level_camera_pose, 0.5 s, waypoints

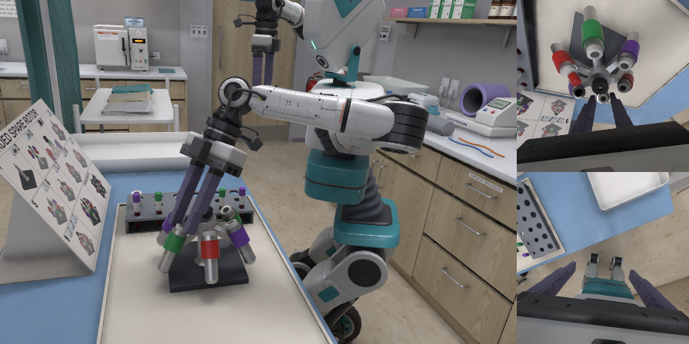R 24 205 1198, 0 100 0, 26 0 97, 128. L -119 361 629, -34 87 -36, 71 -1 -70, 34. Base. Camera 486, 2 37 93, 100 -6 0
R506551549500600500526500597128 L470590407466587464571499430034 B500500500

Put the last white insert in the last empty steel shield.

L464586419475591466585504448034
